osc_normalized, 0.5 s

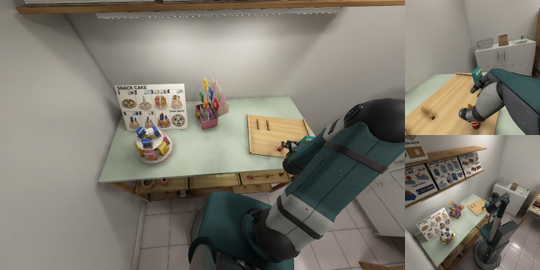R 542 -152 105, 76 29 -58, 36 -93 0, 28, tips 15 16 125, 15 76 125, 7 44 74. Base. Head 18 56. Camera 8 195 771, 53 17 -83, 31 -95 0

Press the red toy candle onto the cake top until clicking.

[-0.007, 0.026, -0.239, -0.004, 0.000, 0.010, 0.53, 0.001, 0.017, -0.004, 0.004, -0.009, -0.003, 0.000, 0.000, -0.007, 0.000, 0.000, 0.000, 0.000, 0.000]
